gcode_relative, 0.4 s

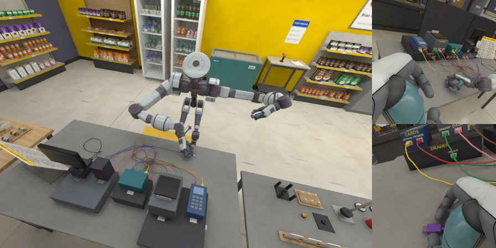R 696 112 9, 12 70 -70, 98 -18 0, 15, tips 24 34 134, 26 83 135, 8 55 93. L 443 521 346, -21 -74 -64, -97 26 1, 10, tips 24 -37 133, 26 -80 135, 9 -54 93. Base. Camera 1440 126 1013, -74 -9 -67, -20 98 9

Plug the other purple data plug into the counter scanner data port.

T1 G91 G1 X0.6 Y2.2 Z-7.5 A0.0 B0.0 C0.0 S15.5
T2 G91 G1 X0.0 Y0.0 Z0.0 A0.0 B0.0 C0.0 S10.1
